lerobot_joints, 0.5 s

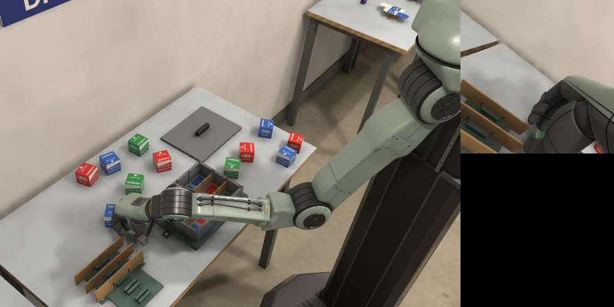R joints 27 25 81 -31 -76 47, 623 -383 101, 2 -10 -99, 27 -96 10, 22, tips 20 36 149, 31 76 150, 8 77 150, -13 48 79. Torso joints 699. Base. Camera 987 362 1189, -50 -53 -69, -78 62 9
{"j1.pos": 27.0, "j2.pos": 25.0, "j3.pos": 80.6, "j4.pos": -31.3, "j5.pos": -75.8, "j6.pos": 46.8, "grip.pos": 19, "thumb_x.pos": 19.5, "thumb_y.pos": 35.8, "thumb_z.pos": 148.9, "index_x.pos": 31.1, "index_y.pos": 76.4, "index_z.pos": 150.3, "middle_x.pos": 8.3, "middle_y.pos": 76.8, "middle_z.pos": 149.6, "ring_x.pos": -13.3, "ring_y.pos": 48.1, "ring_z.pos": 79.3, "t1.pos": 699.3, "forward.pos": 0.0, "left.pos": 0.0, "turn_left.pos": 0.0}

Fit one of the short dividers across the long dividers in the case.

{"j1.pos": 22.2, "j2.pos": 34.7, "j3.pos": 60.7, "j4.pos": -34.2, "j5.pos": -69.9, "j6.pos": 56.5, "grip.pos": 19, "thumb_x.pos": 19.5, "thumb_y.pos": 35.2, "thumb_z.pos": 148.5, "index_x.pos": 31.1, "index_y.pos": 76.4, "index_z.pos": 150.3, "middle_x.pos": 8.2, "middle_y.pos": 76.3, "middle_z.pos": 149.6, "ring_x.pos": -13.3, "ring_y.pos": 48.1, "ring_z.pos": 79.4, "t1.pos": 699.3, "forward.pos": 0.0, "left.pos": 0.0, "turn_left.pos": 0.0}
